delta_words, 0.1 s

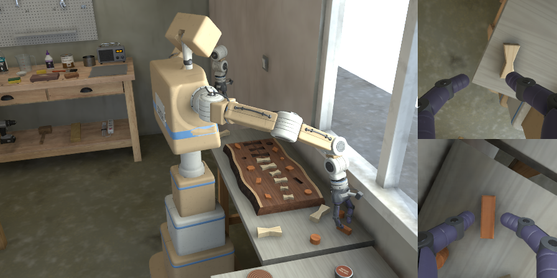R 479 954 1163, 18 96 -23, -78 0 -62, 28, tips 0 -22 146, 0 22 147. L 40 830 2080, 0 100 0, 62 0 -79, 40, tips 0 29 146, 0 -28 147. Base. Camera 996, -2 45 89, 100 4 0

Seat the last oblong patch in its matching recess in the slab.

R left 1 down 14 close 9t500506500i500495500 L right 0 tipaway 0 open 1t500500500i500500500 B500500500
